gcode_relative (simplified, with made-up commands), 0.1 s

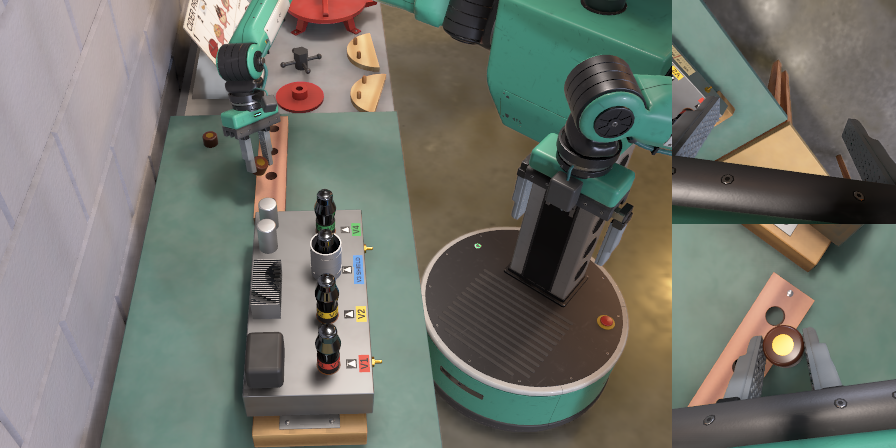R 537 -426 119, 17 32 -93, 99 -6 16, 34. L 590 218 423, 0 0 -100, 0 100 0, 110. Base. Camera 1235 416 1094, -51 -46 -73, -67 75 -1

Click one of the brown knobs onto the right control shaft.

T1 G91 G1 X-2.4 Y16.5 Z2.7 A-3.6 B-1.0 C1.6 S23.5
